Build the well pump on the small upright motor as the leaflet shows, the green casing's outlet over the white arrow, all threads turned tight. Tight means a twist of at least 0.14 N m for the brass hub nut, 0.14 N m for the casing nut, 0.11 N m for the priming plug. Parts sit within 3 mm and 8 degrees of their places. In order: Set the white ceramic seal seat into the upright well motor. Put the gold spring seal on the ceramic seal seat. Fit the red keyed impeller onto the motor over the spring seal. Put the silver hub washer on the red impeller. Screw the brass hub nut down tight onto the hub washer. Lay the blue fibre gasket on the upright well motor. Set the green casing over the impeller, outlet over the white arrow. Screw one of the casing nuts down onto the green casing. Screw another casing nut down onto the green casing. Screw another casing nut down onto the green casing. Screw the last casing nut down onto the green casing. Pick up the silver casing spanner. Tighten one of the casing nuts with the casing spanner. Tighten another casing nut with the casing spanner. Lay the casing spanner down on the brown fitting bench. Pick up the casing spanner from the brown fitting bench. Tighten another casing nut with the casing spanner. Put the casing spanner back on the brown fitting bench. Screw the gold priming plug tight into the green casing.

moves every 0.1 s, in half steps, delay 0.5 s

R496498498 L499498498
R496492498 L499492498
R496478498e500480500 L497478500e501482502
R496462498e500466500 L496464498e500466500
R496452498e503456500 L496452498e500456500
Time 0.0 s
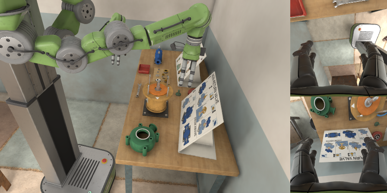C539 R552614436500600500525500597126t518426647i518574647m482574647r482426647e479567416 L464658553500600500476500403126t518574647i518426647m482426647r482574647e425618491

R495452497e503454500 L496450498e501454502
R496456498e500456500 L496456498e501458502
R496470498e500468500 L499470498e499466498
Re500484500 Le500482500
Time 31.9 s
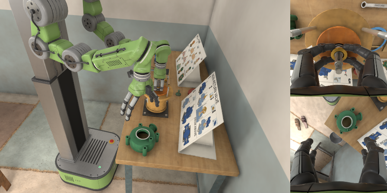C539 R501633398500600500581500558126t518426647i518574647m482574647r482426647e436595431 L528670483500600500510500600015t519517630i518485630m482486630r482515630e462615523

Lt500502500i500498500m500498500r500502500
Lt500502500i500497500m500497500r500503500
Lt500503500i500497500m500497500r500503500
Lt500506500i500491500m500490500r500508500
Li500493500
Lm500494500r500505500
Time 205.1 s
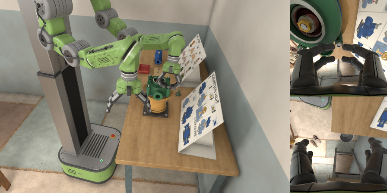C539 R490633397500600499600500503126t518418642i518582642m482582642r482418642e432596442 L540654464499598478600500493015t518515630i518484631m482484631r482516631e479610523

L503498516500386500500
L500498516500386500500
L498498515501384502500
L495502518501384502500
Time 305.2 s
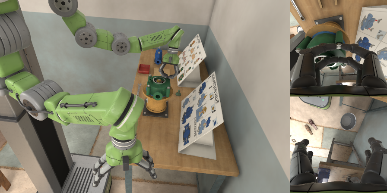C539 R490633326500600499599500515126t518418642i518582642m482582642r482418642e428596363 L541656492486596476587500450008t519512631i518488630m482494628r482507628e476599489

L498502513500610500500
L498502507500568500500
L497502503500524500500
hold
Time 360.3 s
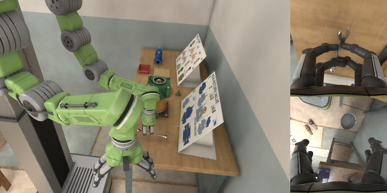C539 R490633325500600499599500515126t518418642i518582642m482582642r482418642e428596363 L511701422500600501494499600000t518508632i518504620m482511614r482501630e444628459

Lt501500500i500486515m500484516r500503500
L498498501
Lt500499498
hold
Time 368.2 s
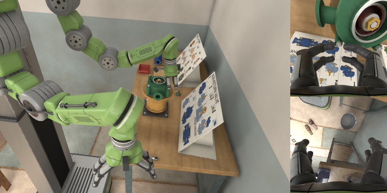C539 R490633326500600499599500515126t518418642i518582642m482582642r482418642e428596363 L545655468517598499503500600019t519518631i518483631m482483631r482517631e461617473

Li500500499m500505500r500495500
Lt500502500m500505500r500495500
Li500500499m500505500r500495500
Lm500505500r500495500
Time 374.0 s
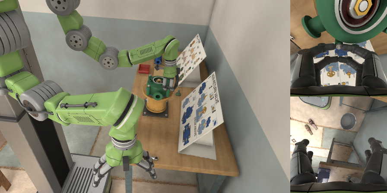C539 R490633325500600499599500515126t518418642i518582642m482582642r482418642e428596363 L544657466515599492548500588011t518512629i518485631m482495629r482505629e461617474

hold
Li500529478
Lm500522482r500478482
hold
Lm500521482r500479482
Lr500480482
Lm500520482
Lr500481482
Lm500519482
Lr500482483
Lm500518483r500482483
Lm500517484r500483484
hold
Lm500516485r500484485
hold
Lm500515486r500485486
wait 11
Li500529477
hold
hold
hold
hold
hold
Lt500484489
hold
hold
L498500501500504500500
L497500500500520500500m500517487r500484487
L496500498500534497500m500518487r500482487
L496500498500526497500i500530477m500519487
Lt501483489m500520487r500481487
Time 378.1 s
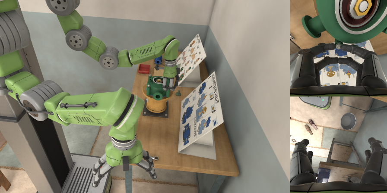C539 R490633325500600499599500515126t518418642i518582642m482582642r482418642e428596363 L544657466515599492547500588010t518512630i518485631m482494625r482505625e461617474

L498500501500504500500r500480487
Lm500521486r500479486
Lm500521485
Lt500487492i500524484m500517489r500483489
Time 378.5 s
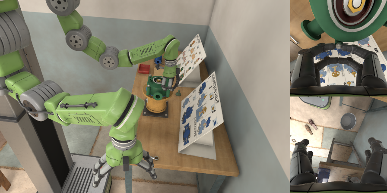C539 R490633325500600499599500515126t518418642i518582642m482582642r482418642e428596363 L544657466514598489561500579011t518512630i518485632m482494626r482505625e461617474

Lt500495497i500509495m500506496r500494496
Lt500501500i500500501m500499499r500501499
Lt500502500i500499500m500498499r500502499
Lt500503500i500498500m500498499r500503499
Lt500503500i500497500m500497500
Lt500505501i500495500m500493501r500507501
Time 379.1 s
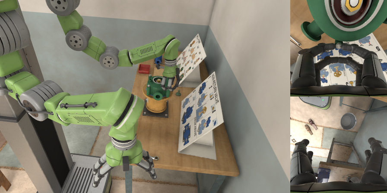C539 R490633325500600499599500515126t518418642i518582642m482582642r482418642e428596363 L544657466514598489562500578011t519512630i518485632m482494628r482505628e461617474

L497498500t500503500i500497499m500493502r500508502
Li500500499m500494502r500507503
Li500502499m500496502r500505503
hold
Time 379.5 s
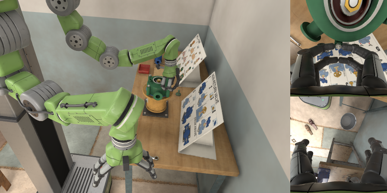C539 R491633326500600499599500515126t518418642i518582642m482582642r482418642e428596363 L544658466514598489562500578016t519515630i518483632m482491627r482508627e461617474

hold
L498476501t500501501i500499500m500498501r500502501
L496454498r500502500
L484444479501496502500
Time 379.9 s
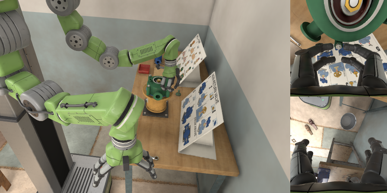C539 R490633326500600499599500515126t518418642i518582642m482582642r482418642e428596363 L544657466514598489562500578020t519518630i518481631m482484630r482516630e461617474

L470446457503494503500m500499500
L455464433503490503500
L441488414501488504500
L437506406502488506500
L440518407502486506500
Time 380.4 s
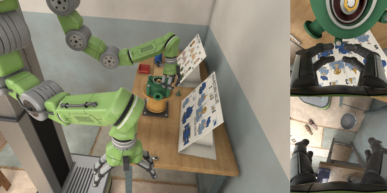C539 R491633326500600499599500515126t518418642i518582642m482582642r482418642e428596363 L544651465514598489562500579021t519519631i518481631m482482631r482518631e461614473

L442536412502484506500
L445554418502484506500
L451566426501486507500
L454574432501484507500
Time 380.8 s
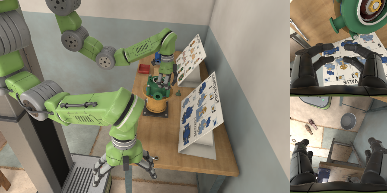C539 R490633326500600499599500515126t518418642i518582642m482582642r482418642e428596363 L533645449513599492555499583022t519519631i518481631m482481631r482519631e455616466

L455578436501484507500
L456580438500484506500
L456582438501484504500
L458582436501486504500
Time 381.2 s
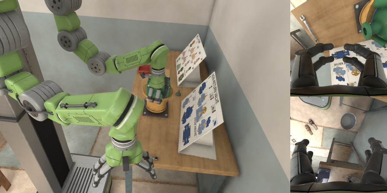C539 R490633325500600499599500515126t518418642i518582642m482582642r482418642e428596363 L521655430509599496545499589022t519519631i518481631m482481631r482519631e449621460

L458580436498488504500
L457580439498488504500
L463574445497490503500
L466566452498492501500
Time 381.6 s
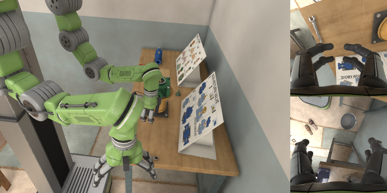C539 R490633325500600499599500515126t518418642i518582642m482582642r482418642e428596363 L512672416505600499534499594022t519519631i518481631m482481631r482519631e445625456

L477554467
L487540482497498500500
L493522495
L497506500
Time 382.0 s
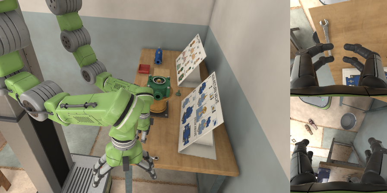C539 R490633325500600499599500515126t518418642i518582642m482582642r482418642e428596363 L503690402501600501525499597022t519519631i518481631m482481631r482519631e444626451

hold
hold
hold
hold
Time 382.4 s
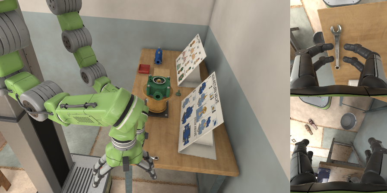C539 R490633325500600499599500515126t518418642i518582642m482582642r482418642e428596363 L499701395500600501522499598022t519519631i518481631m482481631r482519631e444626448

L500498503
hold
L500498503
hold
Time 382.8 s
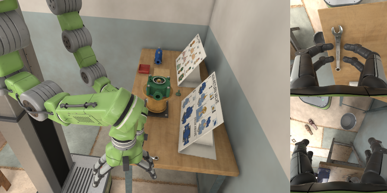C539 R490633325500600499599500515126t518418642i518582642m482582642r482418642e428596363 L499702395500600500522500598022t519519631i518481631m482481631r482519631e444626448

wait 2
L500512500500498500500
L500526500498496501500
L498532501
L498532501
L498526501
L498516501t500497500i500503500m500503500r500497500
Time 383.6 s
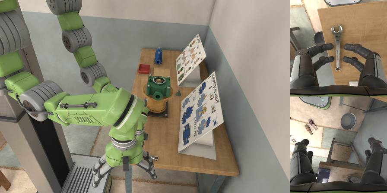C539 R490633325500600499599500515126t518418642i518582642m482582642r482418642e428596363 L499703395500600500521500598022t519519631i518481631m482481631r482519631e444626448

L498508501t500494500i500506500m500505500r500495500
Lt500495500i500505500
Lt500497500i500505500m500505500r500495500
Lt500498500i500505500m500505500r500495500
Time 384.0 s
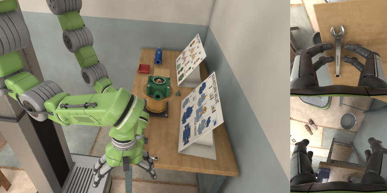C539 R490633325500600499599500515126t518418642i518582642m482582642r482418642e428596363 L499710395499600500520500598022t519519631i518481631m482481631r482519631e446625446

Lt500503500i500500501m500505500
Lt500499499i500505498m500504498r500496498
Lt500498498i500505497m500504497r500495497
hold
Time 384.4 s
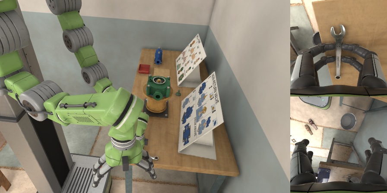C539 R490633325500600499599500515126t518418642i518582642m482582642r482418642e428596363 L499710394500600500520500598012t519514630i518486630m482486630r482514630e446624446

hold
hold
Lt500499500r500496499
hold
hold
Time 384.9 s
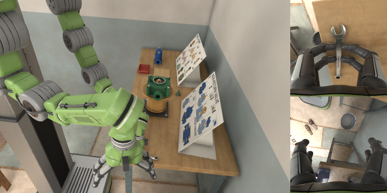C539 R490633325500600499599500515126t518418642i518582642m482582642r482418642e428596363 L499710394500600500520500598010t519514629i518487630m482488629r482513630e446624446

hold
L497500505
L497498505
L497496503
L497492503t500498499i500503499
L498484504r500496498
L502472509500498500500m500504499
L509458516
L522442537500494500500
L536428556500488500500
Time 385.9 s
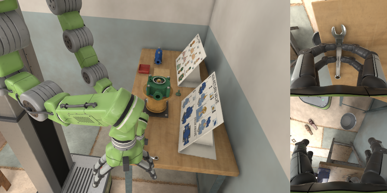C539 R490633325500600499599500515126t518418642i518582642m482582642r482418642e428596363 L499710395500600500520500598010t519514630i518488630m482488629r482512630e446625446

L544422568500482500500
L547418575502480499500
L550418578503478500500
L550416578501474502500
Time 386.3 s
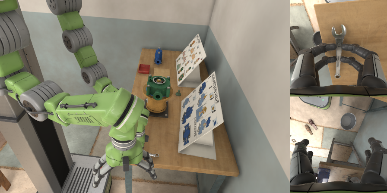C539 R490633325500600499599500515126t518418642i518582642m482582642r482418642e428596363 L501703397500600500519500598009t519514630i518488630m482488630r482512630e445626450

L549416577501472502500
L552416577503472500500
L552416577503472500500
L551418580501470502500
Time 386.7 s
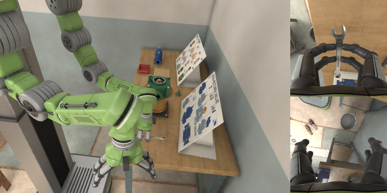C539 R490633325500600499599500515126t518418642i518582642m482582642r482418642e428596363 L510686412501600499506501600009t519514630i518488630m482488630r482512630e446626456

L554424583501470502500
L558432588501472502500
L560448593501472502500
L563462599502474499500
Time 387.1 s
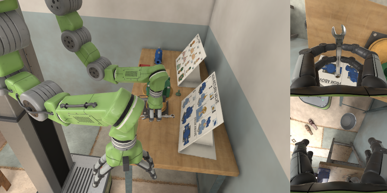C539 R490633325500600499599500515126t518418642i518582642m482582642r482418642e428596363 L522668429501600499485501599009t519514630i518488630m482488630r482512630e453622460

L563480602502476499500
L565492602502478499500
L560498596502482499500
L552500584502486499500
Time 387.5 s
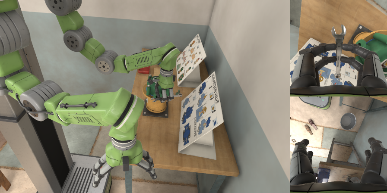C539 R490633325500600499599500515126t518418642i518582642m482582642r482418642e428596363 L534653447500600499464501593009t519514630i518488630m482488630r482512630e464613465

L536508559502490499500
L520512535
L507508518
L501500504500500497500
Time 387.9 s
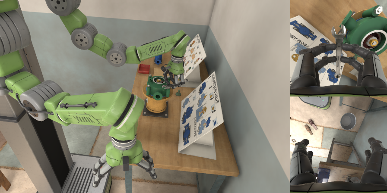C539 R490633326500600499599500515126t518418642i518582642m482582642r482418642e428596363 L548649469499600499448500585009t519514630i518488630m482488630r482512630e475607474

hold
hold
hold
hold
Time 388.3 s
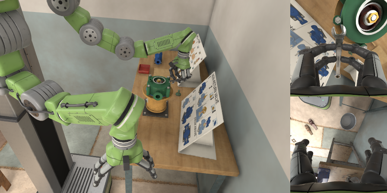C539 R491633326500600499599500515126t518418642i518582642m482582642r482418642e428596363 L556652481499600500443500582009t519514630i518488630m482488630r482512630e480604478

L497498500
L496498498
hold
hold
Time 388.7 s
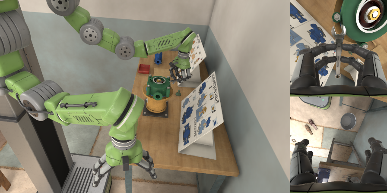C539 R490633326500600499599500515126t518418642i518582642m482582642r482418642e428596363 L556652481500600500443500582009t519514630i518488630m482488630r482512630e480604478

hold
L496504501
L496512501
L494518500
L495520497
L495516497
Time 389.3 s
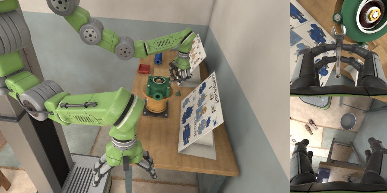C539 R490633326500600499599500515126t518418642i518582642m482582642r482418642e428596363 L556652480500600500443500582009t519514630i518488630m482488630r482512630e480604477

L493510498502500499500
hold
hold
hold
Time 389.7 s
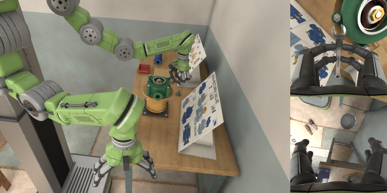C539 R490633326500600499599500515126t518418642i518582642m482582642r482418642e428596363 L555656480500600500443500582009t519514630i518488630m482488630r482512630e479606477

hold
L493500495500502500500
L489502491498506501500
L494502490500508500500
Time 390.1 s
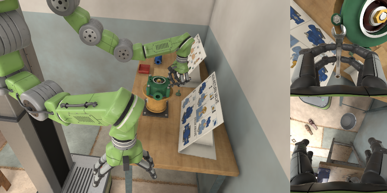C539 R490633326500600499599500515126t518418642i518582642m482582642r482418642e428596363 L555657480500600500443500582009t519514630i518488630m482488630r482512630e478607477

L501498489500510500500
L504496489500518500500
L504496486499524498500
L504498486499524498500
L502498487500522500500
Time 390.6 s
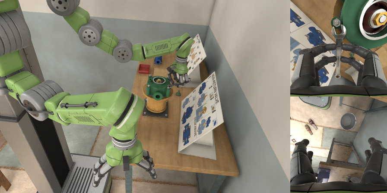C539 R490633326500600499599500515126t518418642i518582642m482582642r482418642e428596363 L554658478500600500446500584009t519514630i518488630m482488630r482512630e477607476

L499498490500520500500
L498498491500514500500
L495498494500506500500
hold
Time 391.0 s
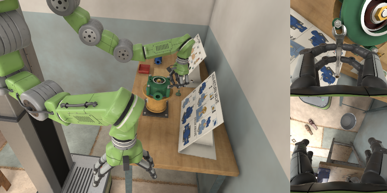C539 R491633326500600499599500515126t518418642i518582642m482582642r482418642e428596363 L555658476500600500460500592009t519514630i518488630m482488630r482512630e478606475

hold
L496498501
hold
hold
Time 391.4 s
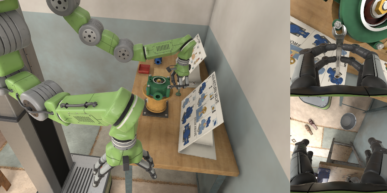C539 R490633326500600499599500515126t518418642i518582642m482582642r482418642e428596363 L555658474500600500470500596009t519514630i518488630m482488630r482512630e479606474

L493498498
L490498498
L489496496
L492496497
L492498497500502500500
L495498497
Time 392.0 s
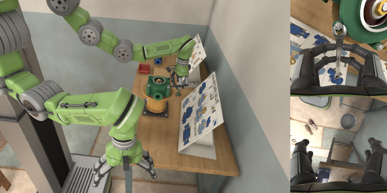C539 R490633326500600499599500515126t518418642i518582642m482582642r482418642e428596363 L555658474500600500470500595009t519514630i518488630m482488630r482512630e478607474

L496498498
hold
hold
L496498493500516500500
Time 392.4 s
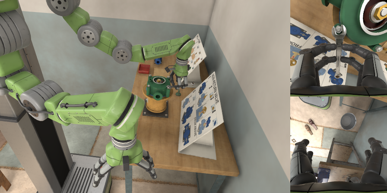C539 R490633326500600499599500515126t518418642i518582642m482582642r482418642e428596363 L553658473500600500470500596009t519514630i518488630m482488630r482512630e477608474

L498498486500532500500
L498498483500538500500
L499498480500538500500
L496498480499538498500i500503499m500503498r500494497
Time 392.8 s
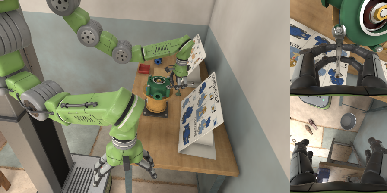C539 R491633326500600499599500515126t518418642i518582642m482582642r482418642e428596363 L553658473500600500471500596009t519514630i518488630m482488630r482512630e477608474

L496498480499538498500
L494498481500532500500
L494498487500522500500
L493498492500512500500
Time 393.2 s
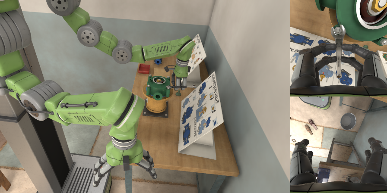C539 R491633326500600499599500515126t518418642i518582642m482582642r482418642e428596363 L554658470499600500496500600009t519513630i518488630m482489630r482513630e477607473

L495498494
Lm500502498r500493496
hold
L495498497
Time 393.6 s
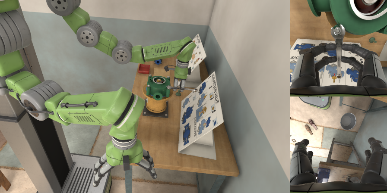C539 R491633326500600499599500515126t518418642i518582642m482582642r482418642e428596363 L554658467500600500518500598009t519513630i518488630m482489630r482514630e477607471

L496498501500488500500
L495498507500476500500
L498498507500482500500
L500498503i500503498m500504498r500493496
L503498500499498498500t500497499i500504498m500505498
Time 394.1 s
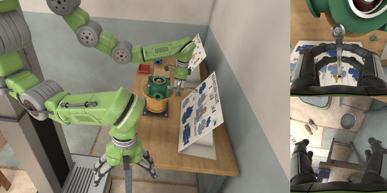C539 R491633326500600499599500515126t518418642i518582642m482582642r482418642e428596363 L553658467500600500520500598009t519514630i518488630m482490629r482514631e477607471

L504498502t500496498i500505497m500506497r500492495
hold
L500498500t500495497i500507496m500508496r500490494
hold
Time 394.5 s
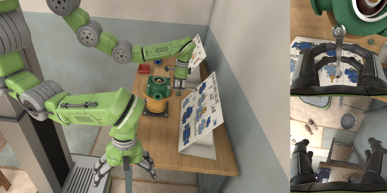C539 R490633326500600499599500515126t518418642i518582642m482582642r482418642e428596363 L554658468499600500509500600010t519514630i518488630m482488629r482513630e477606472

Lt500494497i500509495m500509496r500489493
Lt500493496m500510495r500488492
L500498500i500510494m500511495r500487492
L506498500i500511493m500512494r500486491
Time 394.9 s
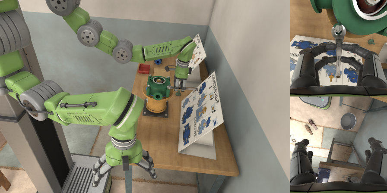C539 R490633326500600499599500515126t518418642i518582642m482582642r482418642e428596363 L555658468500600500508501600010t519514630i518488630m482488629r482513630e478606472

L511496501t500492496i500512493
L513496502t500491495i500513492m500513493r500485490
L513496502
L513496502t500490494i500514491m500514492r500483489
L508494503i500515490m500515491r500483488
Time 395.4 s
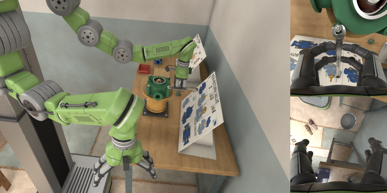C539 R490633326500600499599500515126t518418642i518582642m482582642r482418642e428596363 L555658468500600499508501600009t519514630i518488630m482488630r482512630e479605472

L505494503
L503488503t500489494i500517489m500517491r500481487
L500482503
L498480501t500488492i500518487m500518489r500480485
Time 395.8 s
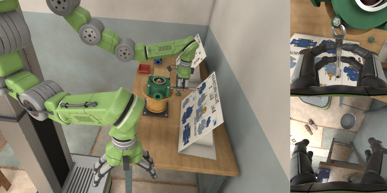C539 R491633326500600499599500515126t518418642i518582642m482582642r482418642e428596363 L558658468500600499508501600009t519514630i518488631m482488630r482512630e482602472

L497480500
L497480500t500487492i500520486m500519488r500479484
L494480502
L487480509500494500500t499487491i500521485m500521487r500477483
